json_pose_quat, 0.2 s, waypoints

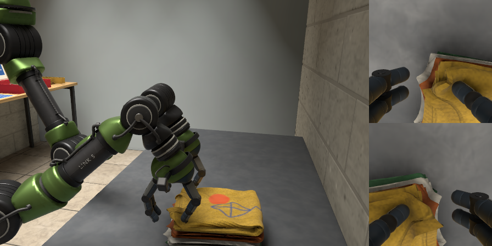R 606 -70 894, -5 5 -100, -100 2 5, 46, tips 0 -32 145, 12 31 147, -12 31 147. L 609 69 894, -5 -5 -100, 100 2 -5, 47, tips 0 32 145, 12 -31 146, -12 -31 147. Base. Camera 705 -676 1268, -11 96 -26, 99 12 1
{"right": {"position": [0.606, -0.070, 0.894], "rotation": [0.000, 0.700, -0.713, -0.037], "gripper": 0.046, "thumb": [0.000, -0.032, 0.145], "index": [0.012, 0.031, 0.147], "middle": [-0.012, 0.031, 0.147]}, "left": {"position": [0.609, 0.069, 0.894], "rotation": [0.000, 0.699, 0.714, -0.037], "gripper": 0.047, "thumb": [0.000, 0.032, 0.145], "index": [0.012, -0.031, 0.146], "middle": [-0.012, -0.031, 0.147]}, "base": [0.000, 0.000, 0.000]}

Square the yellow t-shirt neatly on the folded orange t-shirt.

{"right": {"position": [0.606, -0.070, 0.900], "gripper": 0.047, "thumb": [0.000, -0.033, 0.145], "index": [0.012, 0.032, 0.147], "middle": [-0.012, 0.032, 0.147]}, "left": {"position": [0.608, 0.069, 0.899], "gripper": 0.048, "thumb": [0.000, 0.033, 0.145], "index": [0.012, -0.032, 0.146], "middle": [-0.012, -0.032, 0.147]}}
